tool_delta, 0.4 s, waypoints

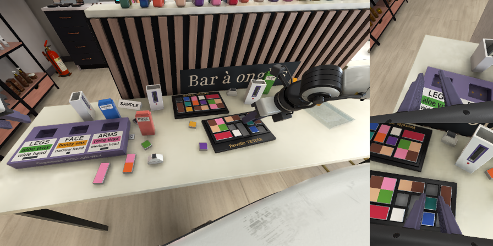R 252 390 370, -12 88 45, 97 0 24, 28. L -514 312 284, -33 79 52, 85 0 53, 35. Base. Camera 429, 0 74 67, 100 0 0

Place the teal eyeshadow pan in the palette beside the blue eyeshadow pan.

R500500500500500500515 B500500500
